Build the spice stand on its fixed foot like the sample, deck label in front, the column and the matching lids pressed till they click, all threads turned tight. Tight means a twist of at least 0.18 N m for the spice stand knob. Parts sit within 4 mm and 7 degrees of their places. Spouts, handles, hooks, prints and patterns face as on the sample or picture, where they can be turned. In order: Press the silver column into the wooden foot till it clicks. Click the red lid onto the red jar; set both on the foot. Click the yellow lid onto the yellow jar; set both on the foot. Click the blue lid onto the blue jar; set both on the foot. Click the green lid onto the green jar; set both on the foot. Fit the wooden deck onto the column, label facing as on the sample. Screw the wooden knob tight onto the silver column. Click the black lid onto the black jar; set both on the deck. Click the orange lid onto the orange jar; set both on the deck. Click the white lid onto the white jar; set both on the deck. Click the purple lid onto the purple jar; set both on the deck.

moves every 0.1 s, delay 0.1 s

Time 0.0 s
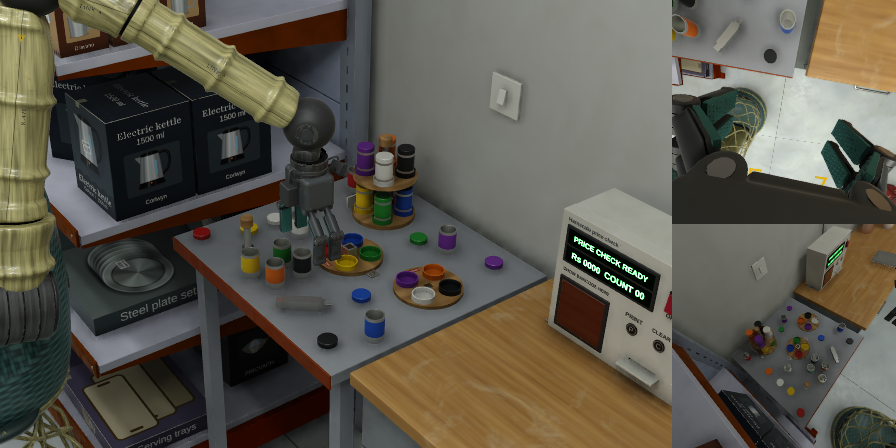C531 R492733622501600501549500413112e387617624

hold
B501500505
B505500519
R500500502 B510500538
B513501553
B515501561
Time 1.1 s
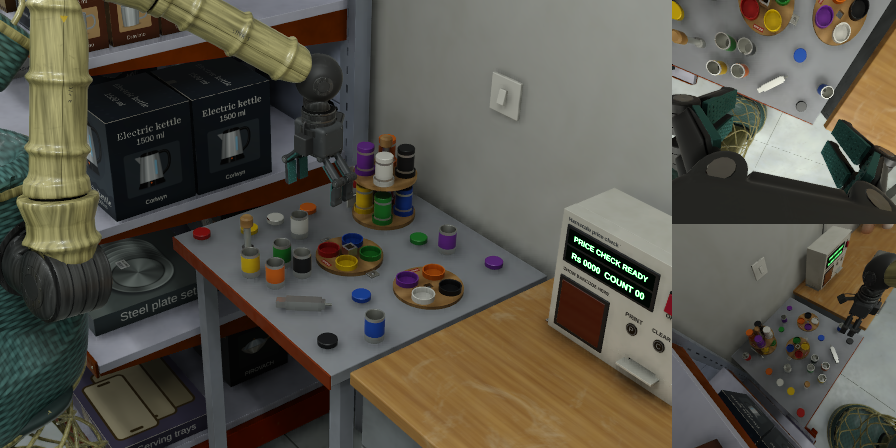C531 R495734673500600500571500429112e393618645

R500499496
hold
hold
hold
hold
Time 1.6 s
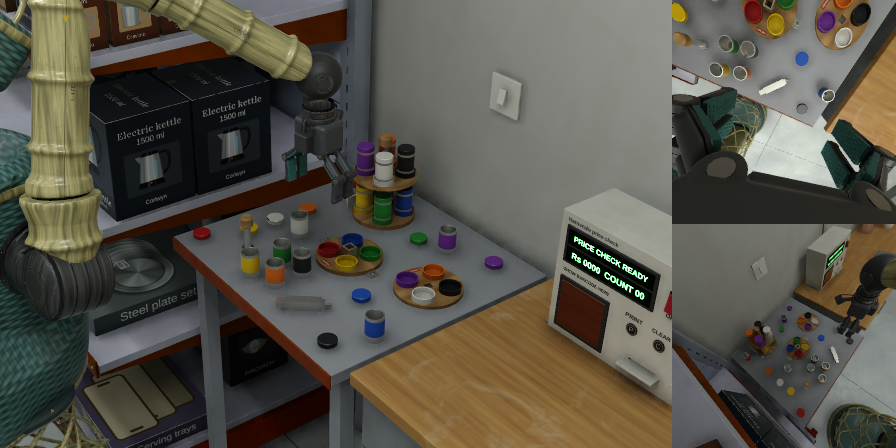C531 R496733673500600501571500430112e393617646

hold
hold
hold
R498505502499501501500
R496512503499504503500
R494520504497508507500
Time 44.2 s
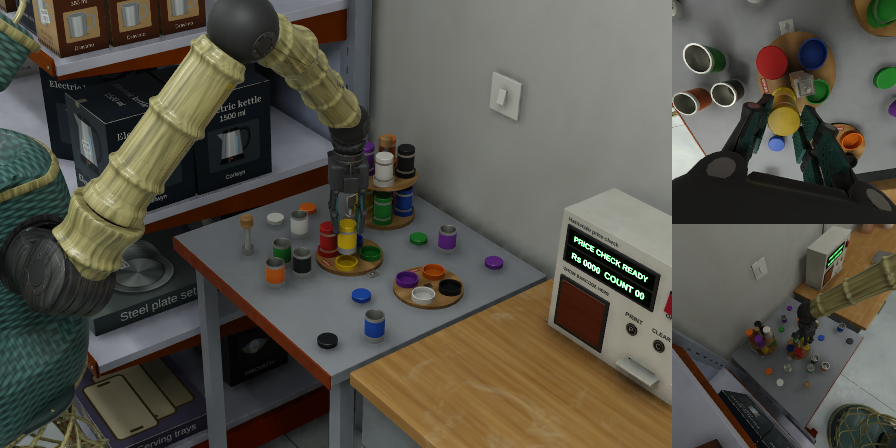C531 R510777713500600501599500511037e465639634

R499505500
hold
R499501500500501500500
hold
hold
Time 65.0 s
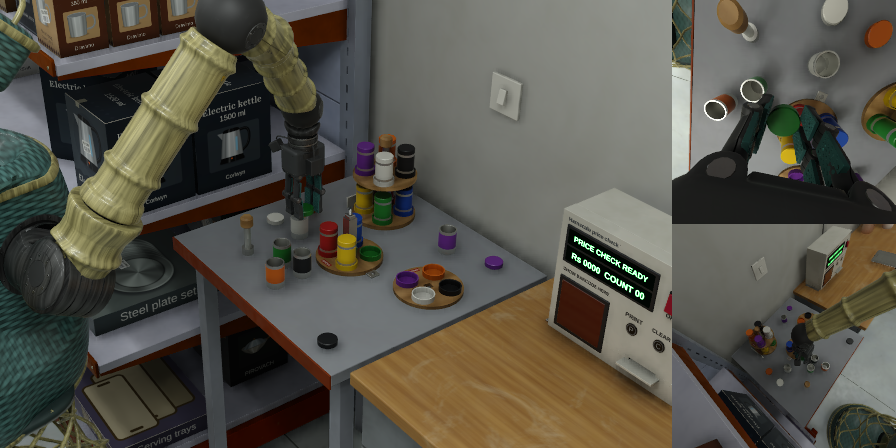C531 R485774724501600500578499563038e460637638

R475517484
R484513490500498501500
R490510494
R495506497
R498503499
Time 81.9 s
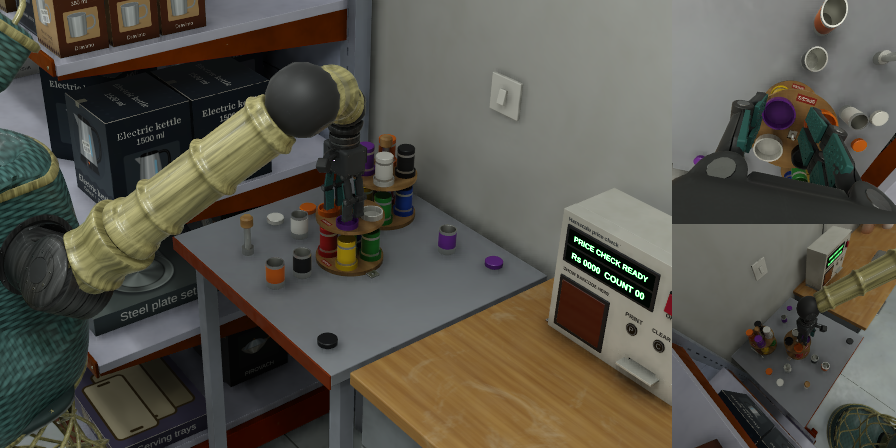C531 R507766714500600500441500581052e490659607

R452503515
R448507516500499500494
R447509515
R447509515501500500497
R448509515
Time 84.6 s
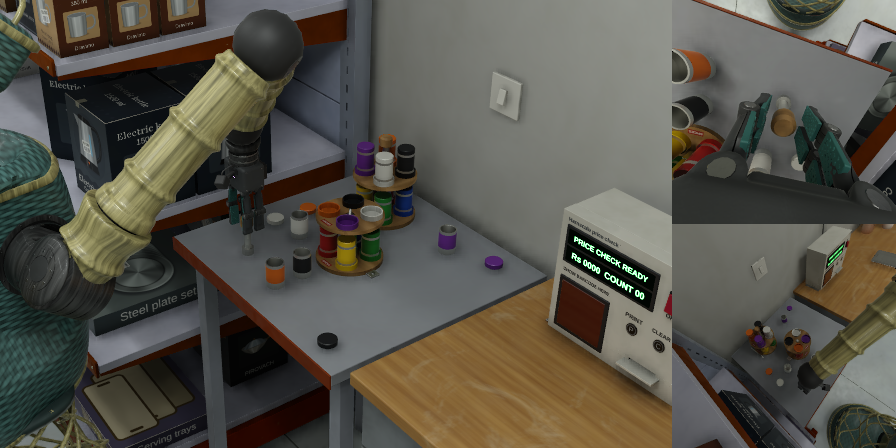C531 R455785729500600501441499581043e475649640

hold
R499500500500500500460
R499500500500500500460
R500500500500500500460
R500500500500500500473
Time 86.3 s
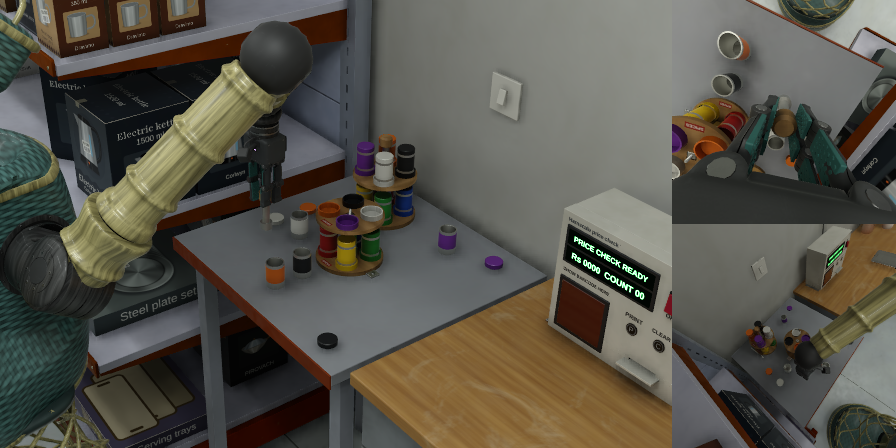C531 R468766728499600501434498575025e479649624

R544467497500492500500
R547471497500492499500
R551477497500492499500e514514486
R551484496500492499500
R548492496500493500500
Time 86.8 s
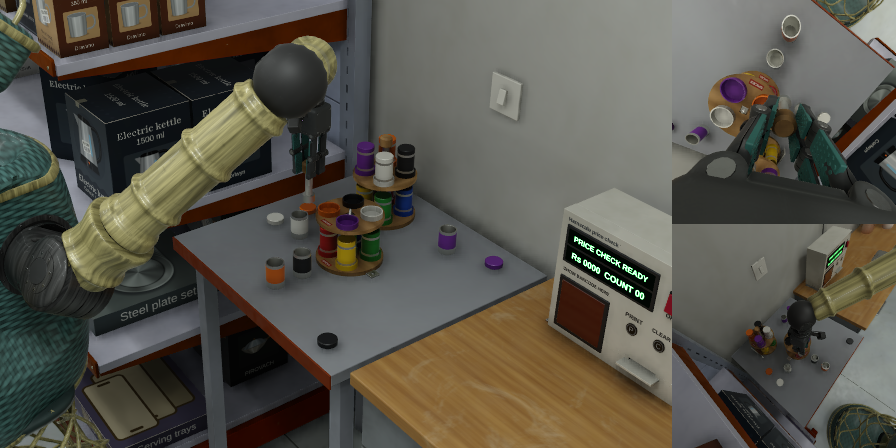C531 R492748727499600502423498564025e486654612

R540496497500494499500
R528500499500496499500
R517503500500498499500
R508504500
R503503500
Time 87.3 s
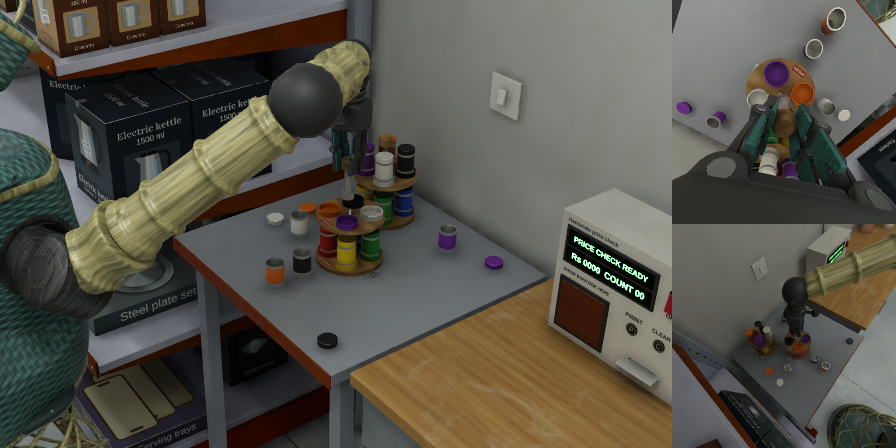C531 R511747725499600502417498556025e491660609

hold
hold
R499500500
hold
hold
R499499501500499500500
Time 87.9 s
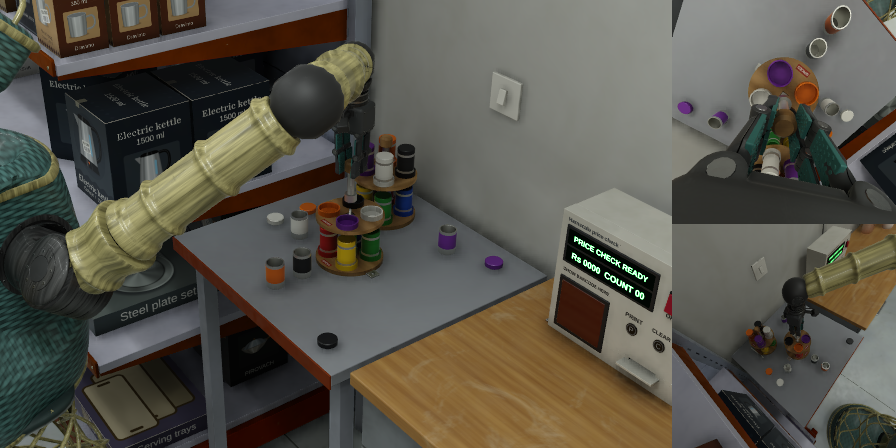C531 R512748725499600502417498556025e491661610

hold
hold
R500500500
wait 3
R499505499
R499511498
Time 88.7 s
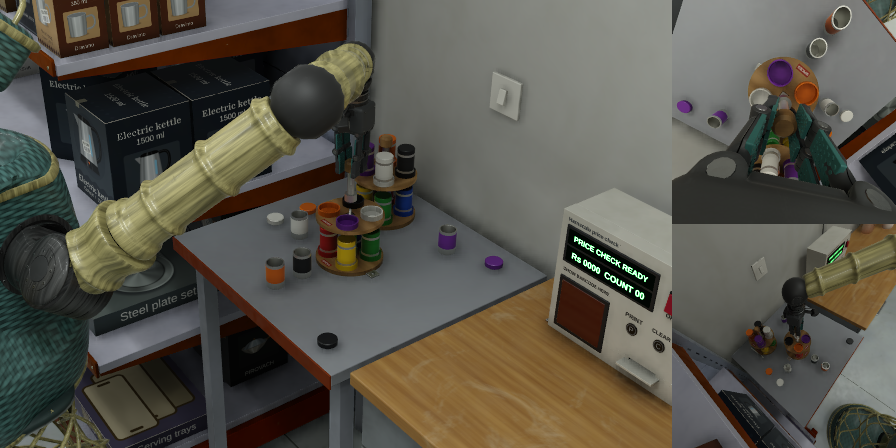C531 R512748725499600502417498555025e491661610

R500513499
R500511500
R499509500
R499507500
R499506500
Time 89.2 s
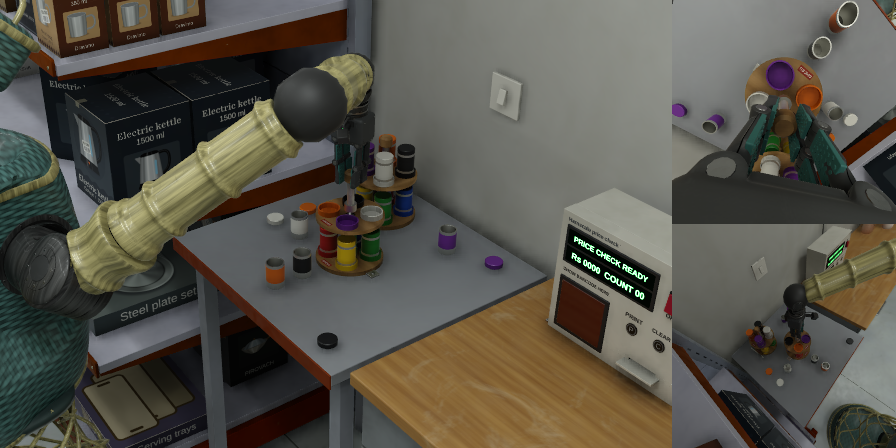C531 R512754724499600501417498555025e493662610

R499506500
hold
R500501500
R500501500
hold
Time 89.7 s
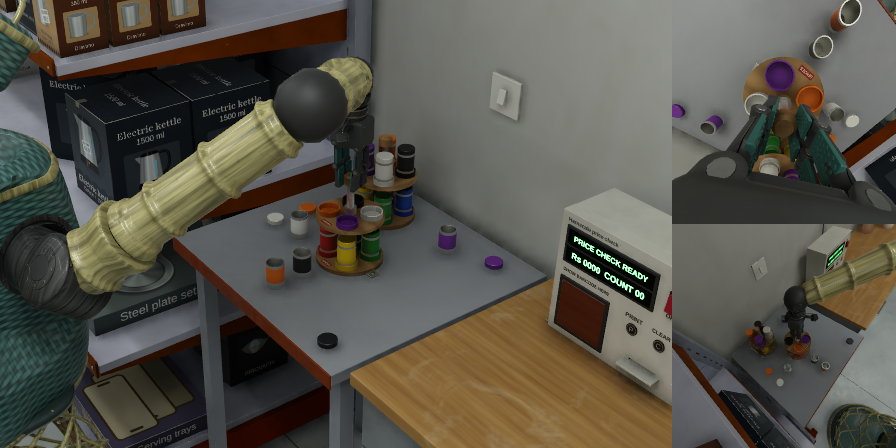C531 R512756725499600502417498555025e493663611

R500501500500502500500
R500501500500512500500
R500501500500524500500e494493504
R499501500500538500500
R499501500500549500500
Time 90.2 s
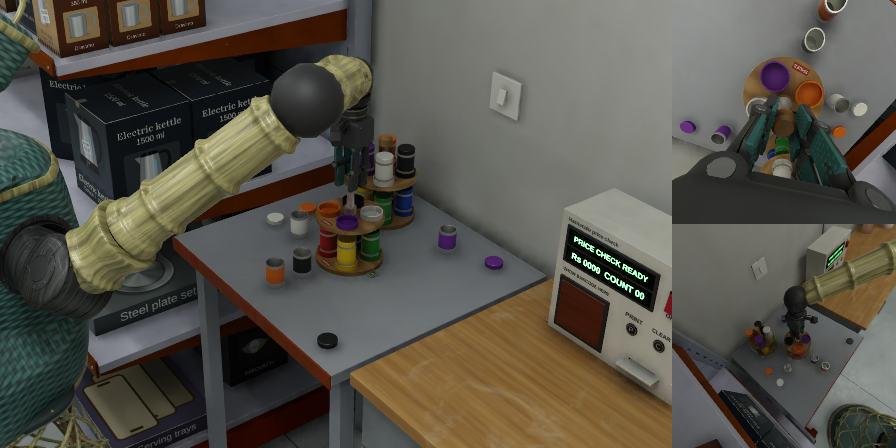C531 R512756725499600502433498574025e491661611

R499501500500554500500
R499501500500555500500
R499501500500555500500e475476519
R499501500499555500500
R499502500499556500500
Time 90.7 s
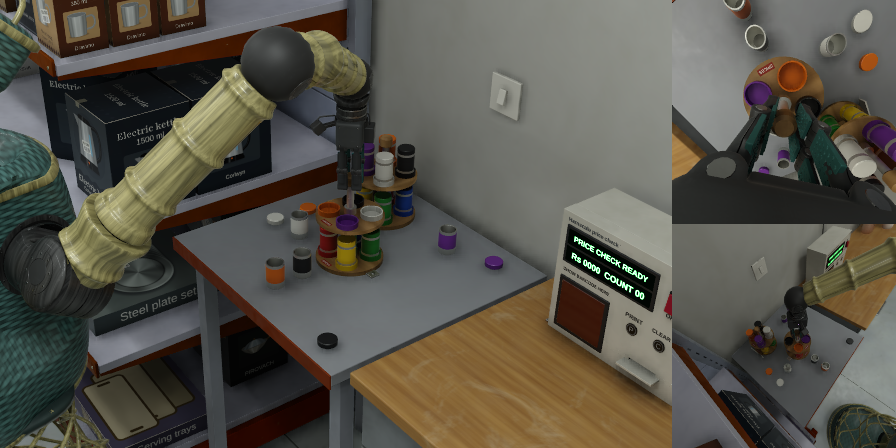C531 R512756725501600502526498597025e480649619

R499502500499556499500
R499502500499555499500
R499502500499555500500
R499502500499555500500e467485532
R499502500499555499500
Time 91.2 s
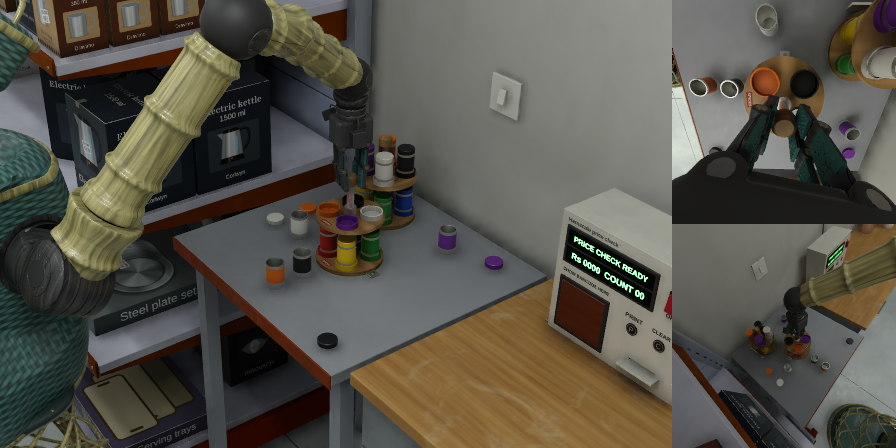C531 R512756725501600501596499528025e463637632

R500502500498555500500
R500502500498555500500
R499502500498556499500
R499502500498555499500
R500502500498555499500
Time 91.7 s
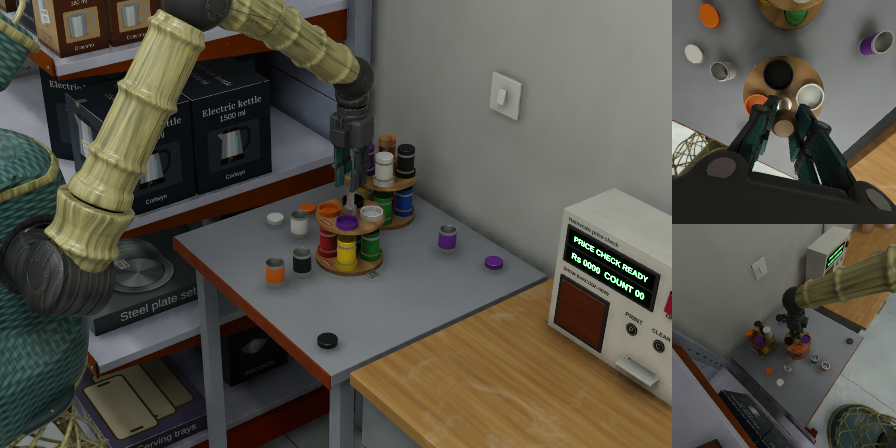C531 R512756725500600500574500432025e445632650

R500502500498555499500
R500502500498555499500
R499502500498555499500
R500502499498555500500
R500502499498554500500
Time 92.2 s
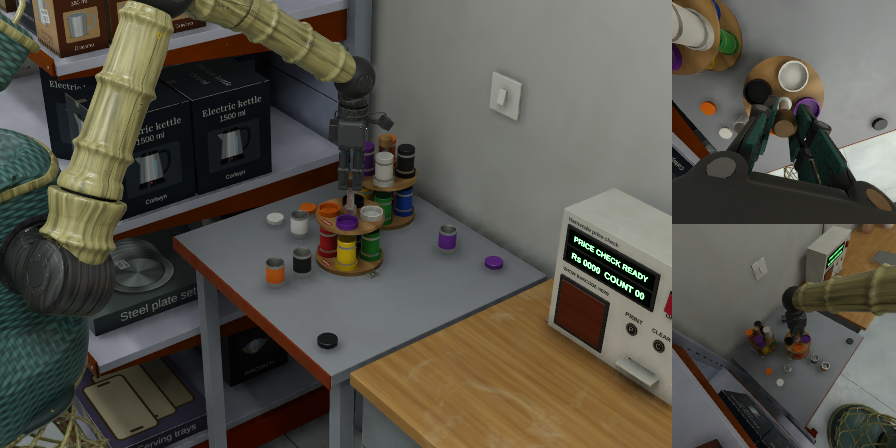C531 R512756725499600500481500402025e428634668

R499502500498552500500e482510524
R499502500498548500500e494505510
R500502499498546500500e499502503
R500502499498546500500e500501503
R499502499499546500500e500501502
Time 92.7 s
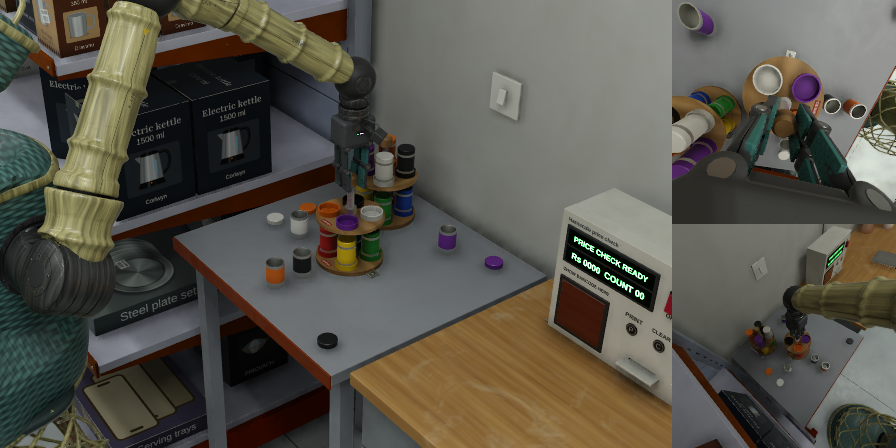C531 R512756725499600501411499455025e421637677

R499502499499546501500e501501501
R499502499499546501500e501501500
R499502500499546501500e501500500
R499502499499545501500e500501502
R499502499499542501500e498502503
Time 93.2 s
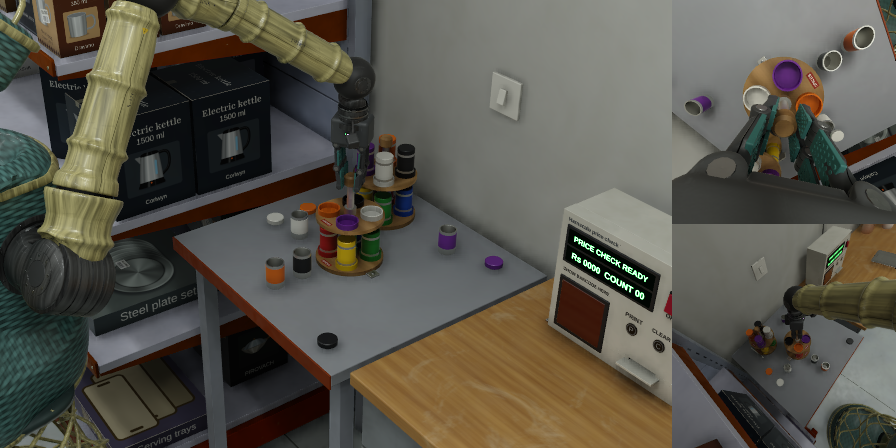C531 R512756725499600502408499538025e420636677

R499502499499536500500e499501502
R499502499499525501500
R499502499500512501500
hold
hold
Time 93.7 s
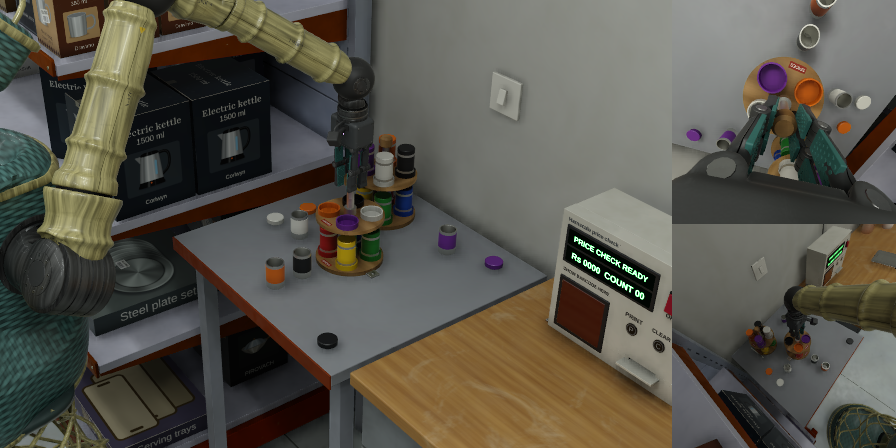C531 R512756725500600502435498576025e419637678

R499502499499499501512
hold
hold
hold
R500500501500498500500
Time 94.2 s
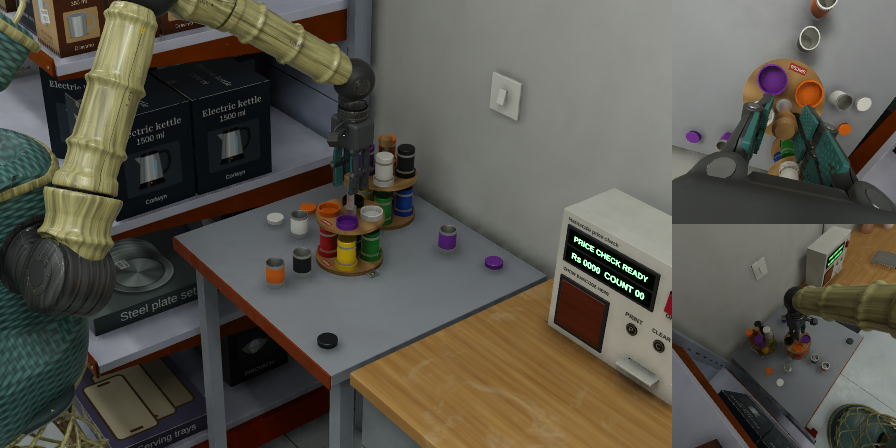C531 R512756724499600501434499576037e419637679

R500500501500490500500
R500500500500478500500
R500499499501463500500e521490474
R500499499501452500500
R500500500500447500500e531491465
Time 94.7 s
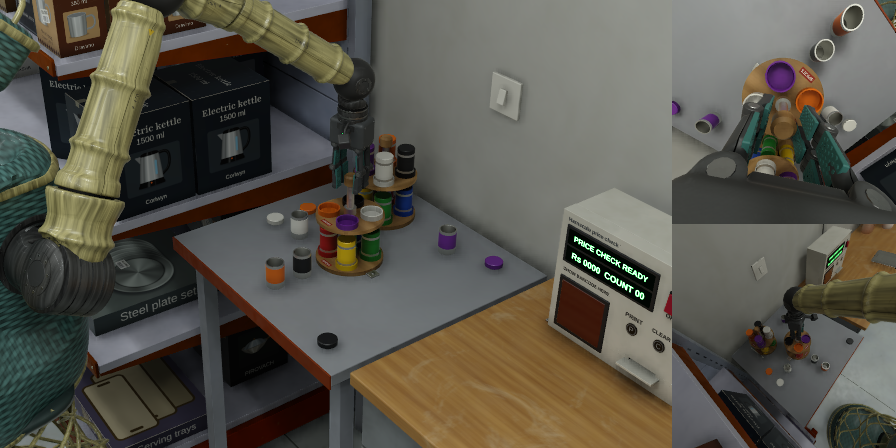C531 R512756724499600501410499543037e424635673

R499500501500446501500
R500499501500446501500
R500499499500446500500
R500499500500445500500e533501465
R499500500500446500500
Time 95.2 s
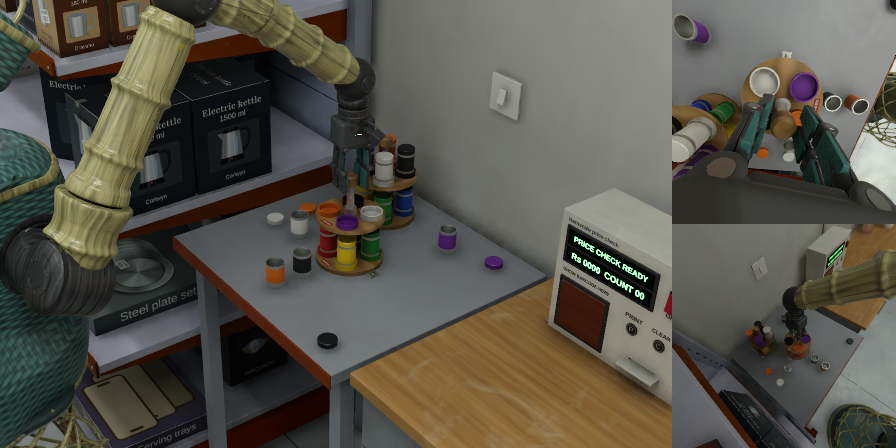C531 R512756724499600499416499446037e440632656

R500500500501446501500
R500500500500445501500
R500499500500446500500e534511469
R500500500500446500500
R500500500501446501500
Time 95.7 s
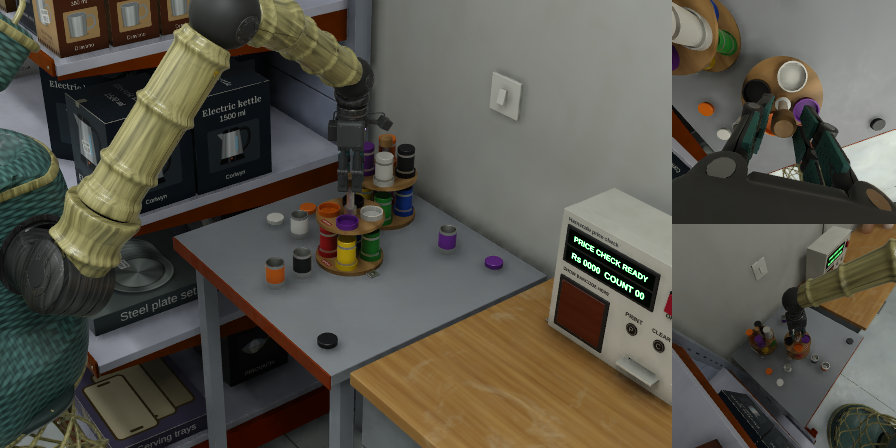C531 R512756725500600499501499400037e458636638

R500500500500446501500e533518472
R499500500500446500500
R499500501501445500500
R499500500500446501500e530523477
R500499500500446501500
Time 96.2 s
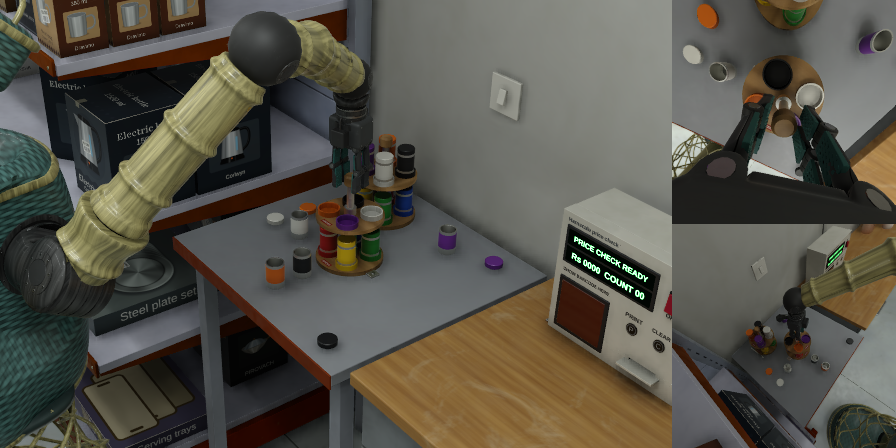C531 R512756724501600500586499448037e474645624

R501500501500446501500
R500500501500446500500e524524483
R499500500500445500500
R499500500500446501500
R500500500500446501500e520524488
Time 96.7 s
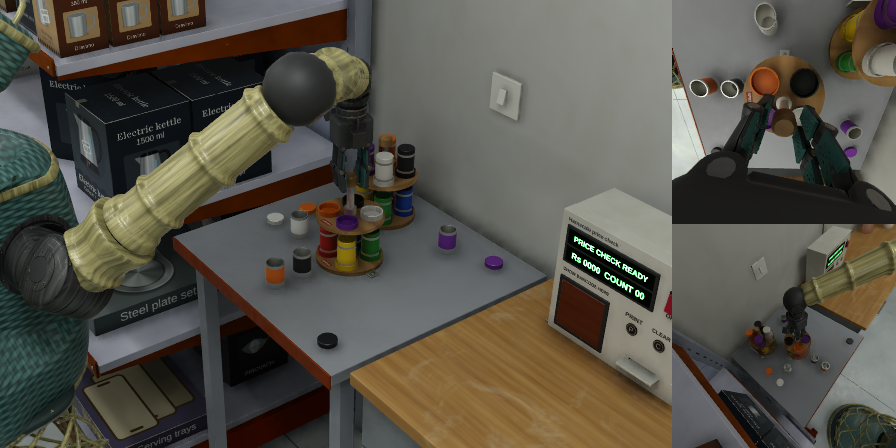C531 R512756724500600500589499545037e488657614

R500500501500445501500
R499500500500445500500e517523490
R499500500500445500500
R499500500500446501500
R500500501500446501500e513520495
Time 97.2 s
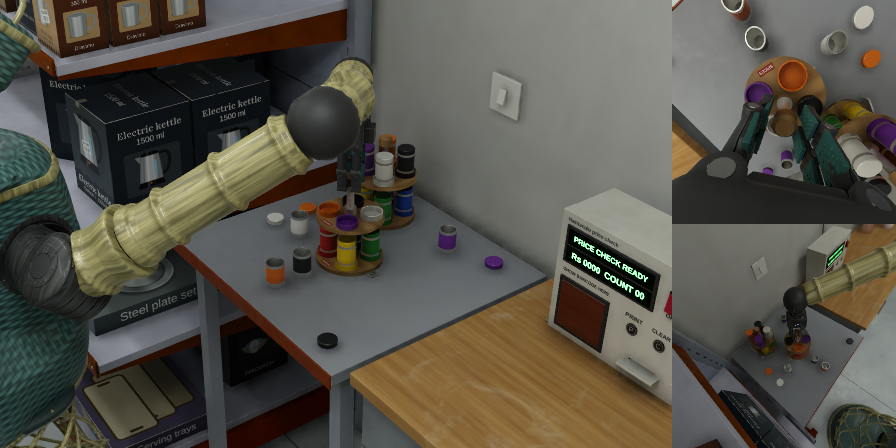C531 R512756724500600500509500600037e498669609

R500500500500446500500
R500500500500445500500e511519496
R499500500500446500500
R499500501500447500500e509517497
R499500500499455500500
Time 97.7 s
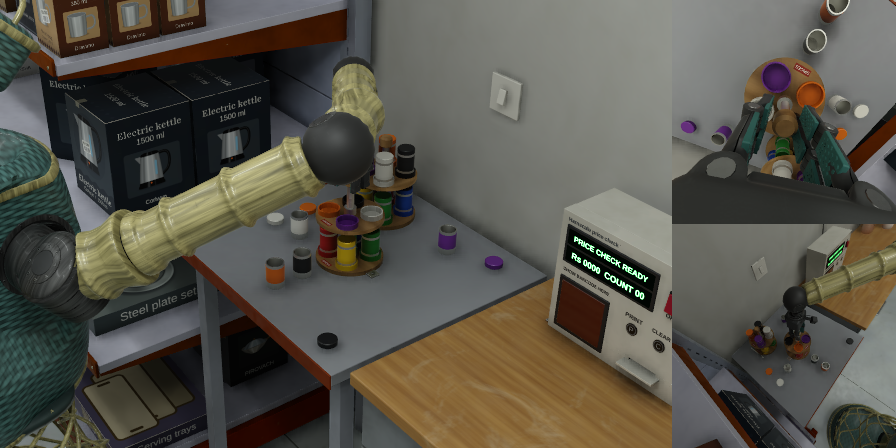C531 R512756724500600500421500561037e504679606

R499500500499467500500
R500499500500482500500
hold
hold
R499500501500500500463
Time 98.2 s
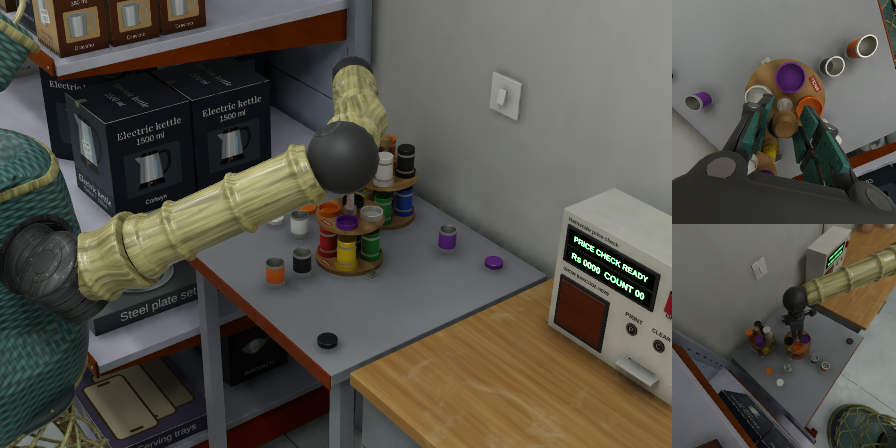C531 R512756724500600499403500524037e506683606

hold
hold
hold
R500499500500501500500
R500499500500510500500
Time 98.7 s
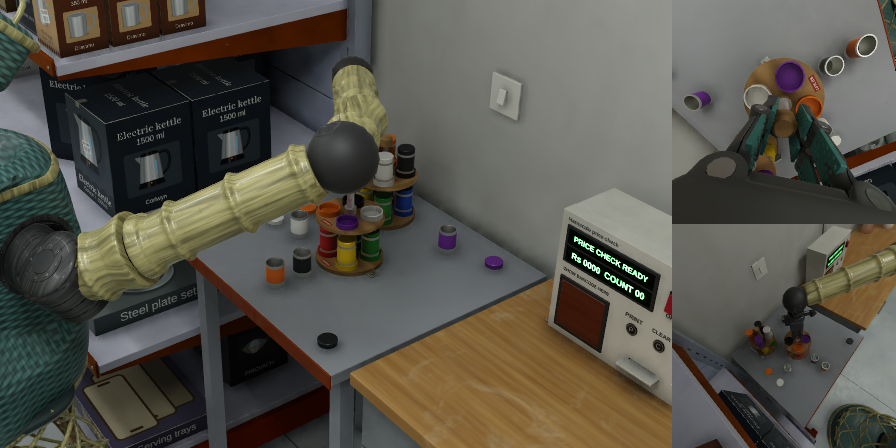C531 R512756725500600500403500524025e506683606

R500499500500522500500e498496500
R500500500500537500500
R500500500500548500500e493487502
R500500500500554500500
R500500500500554500500e491484503
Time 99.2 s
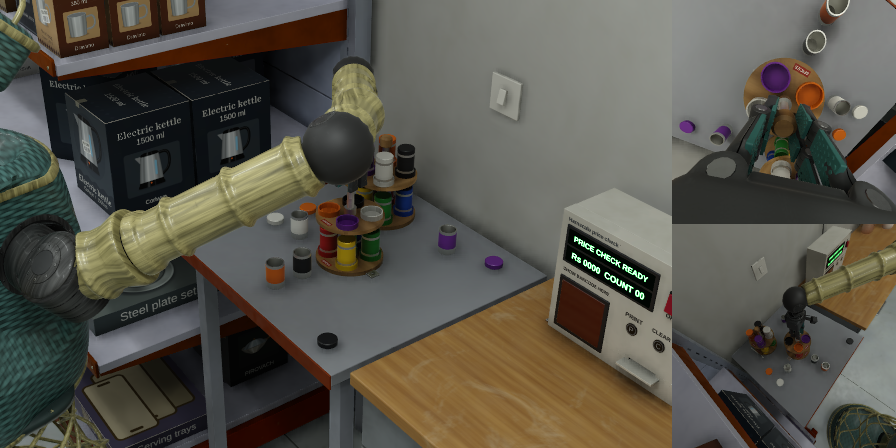C531 R512756725499600500434500575025e504679607

R500500500500555499500
R500500500500555499500e489482504
R500500500500554499500
R500500500500554499500
R500500500499555499500e485479507
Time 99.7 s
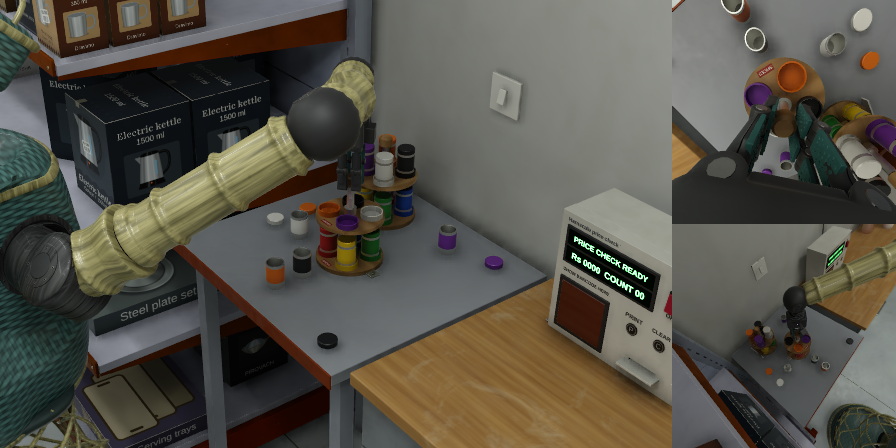C531 R512756725499600501528500596025e498670609

R500500500499555499500
R500500499500555500500
R500500500500554500500e481477511
R500500500499555499500
R500500500499555500500e478476515
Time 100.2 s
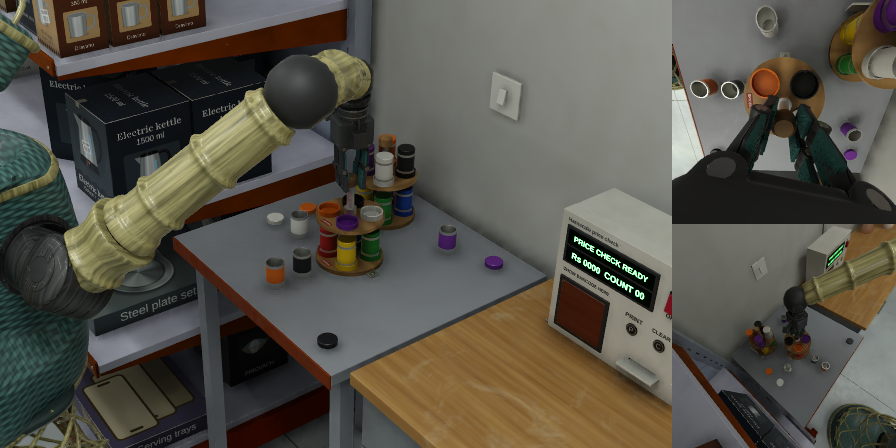C531 R512756725499600501596500527025e489658613

R500500499499555500500
R499500499499555500500e475477519
R499500500499555500500
R499500500499554500500e471478524
R499500500499554500500
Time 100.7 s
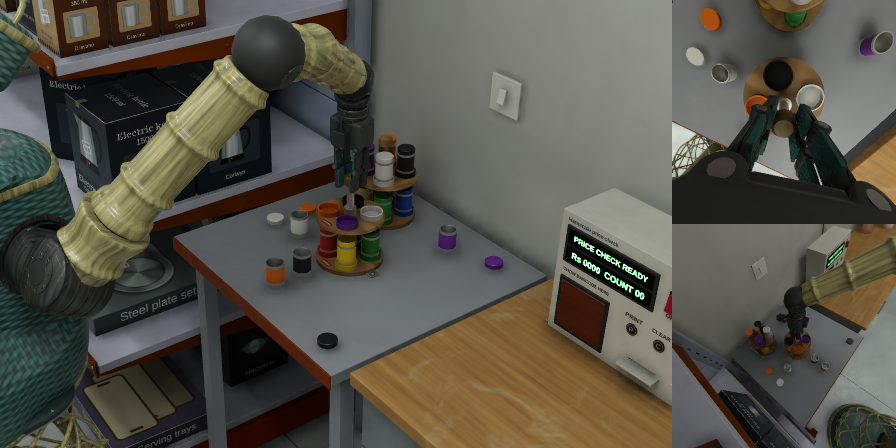C531 R512756725500600502573501432025e476646622

R499500499499555500500e468481528
R499500499498555500500
R499500499498554500500e466485532
R499500500498554499500
R499501500498555499500e465489535
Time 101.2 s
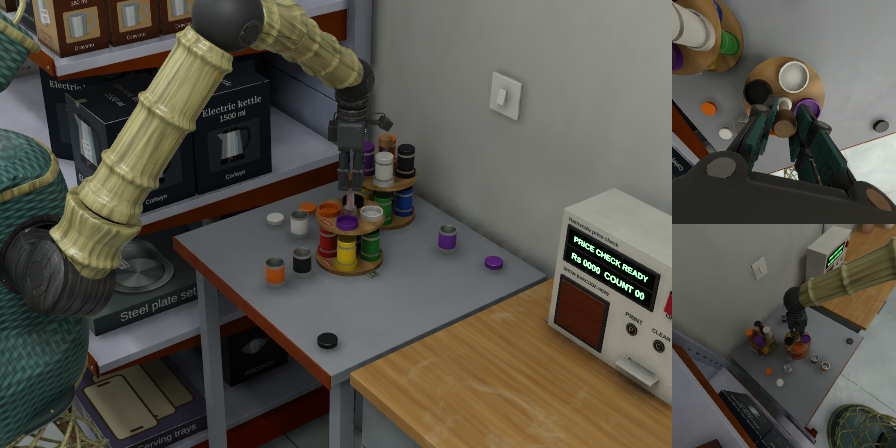C531 R512756725500600501481501402025e459636636

R499501499498555500500
R499501499499554500500
R499501499499554500500
R499501499498555500500e466500538
R499501499498555500500
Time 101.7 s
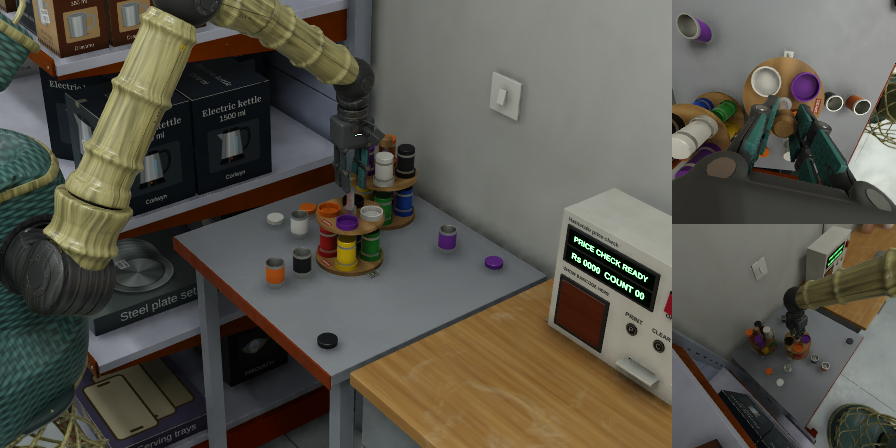C531 R512756725500600501407500464025e441632653

R499501499498554500500
R499501499498554500500e468509538
R499501499498553500500
R499501499498545499500
R499501499498533499500e481510524
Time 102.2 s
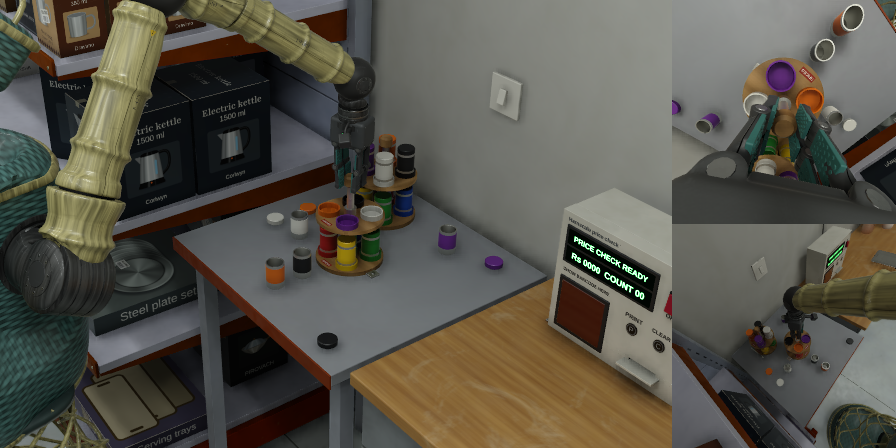C531 R512756725499600501419499558025e425635672

R500501499498518500500
R500501499499506500500
hold
hold
R500501499499500500511
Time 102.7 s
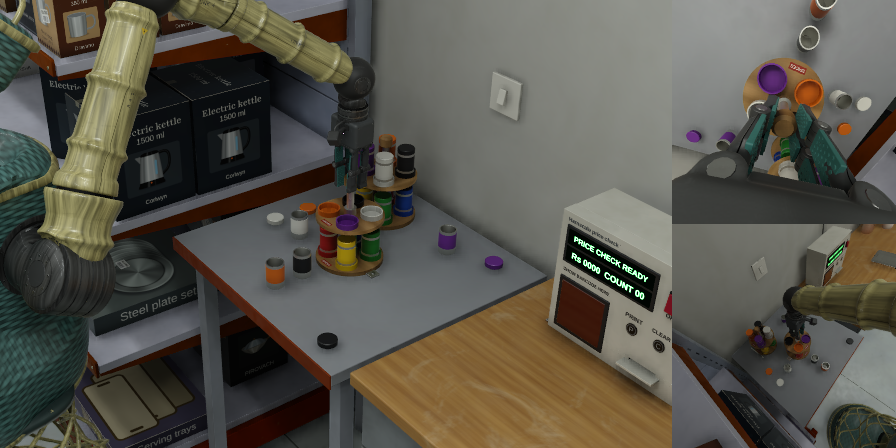C531 R512756725499600500434499576025e420637678

hold
hold
R499500500
R499500500500498500500
R499500500500489500500
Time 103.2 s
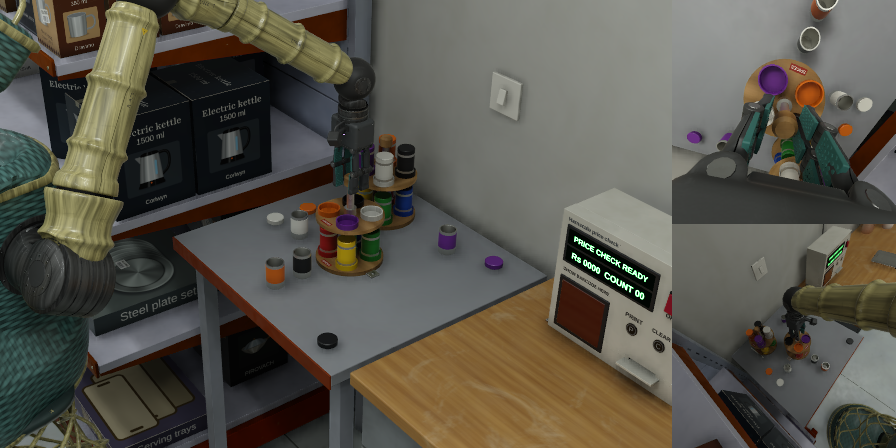C531 R512756724499600500434500576036e420637678

R500500500500478500500
R500499500500464500500
R499499500500452500500
R500500500500447500500e530490465
R500500500500446500500
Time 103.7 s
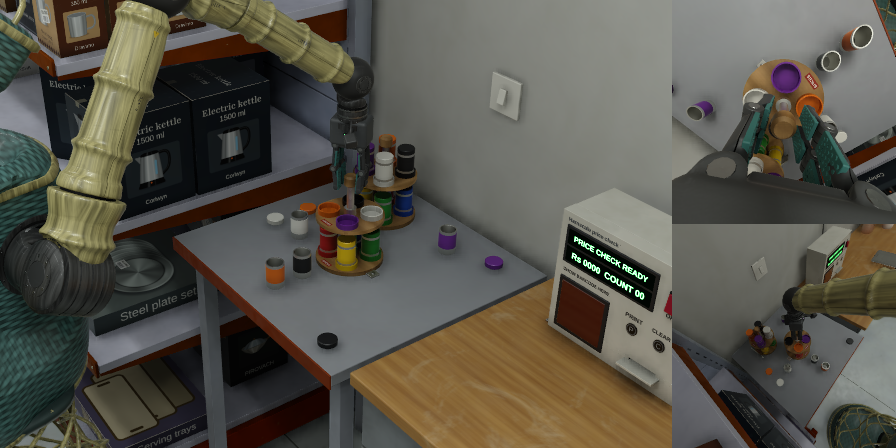C531 R512756724500600499403500524036e426634670

R500499500501446501500
R500499500501445501500e534498463
R500499500500445501500
R500500500500445500500e535504465
R500500501500446500500
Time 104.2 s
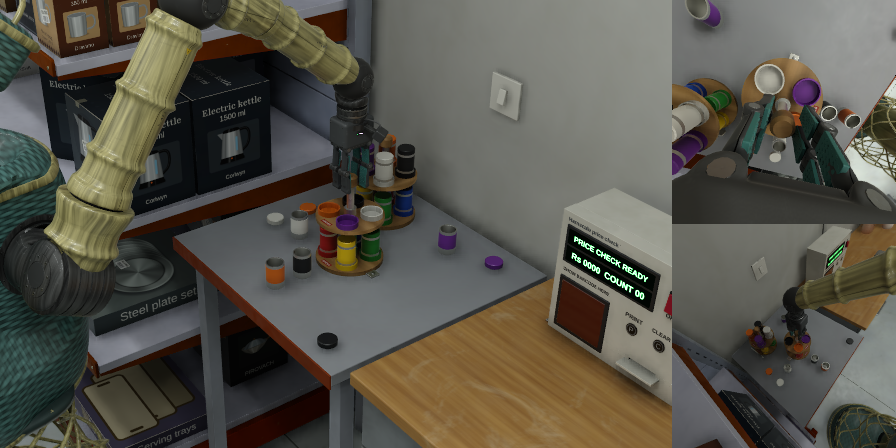C531 R512756724500600499428500430036e444632651

R499500500500446501500
R499500500500446501500e536512467
R500500500500446501500
R501499500501445500500
R500499501501446500500e533519471
